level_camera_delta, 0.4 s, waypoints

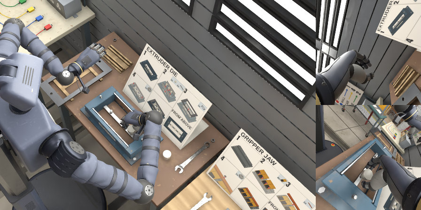R -19 1755 862, 1 100 -1, -82 1 57, 42, tips 15 18 125, 24 75 125, 7 75 126, -10 40 64, -22 40 57. L -175 1626 1186, 27 57 77, -70 67 -25, 20, tips 15 -29 124, 21 -64 125, 4 -64 125, -12 -65 121, -28 -66 109. Base. Camera 2677, 5 87 49, 100 -6 0

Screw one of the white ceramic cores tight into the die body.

R499499501500409501491t500505500i500495500m500494500r500500502l501499503 L500500500500500500499t500500500r500500500l500500500 B500500500
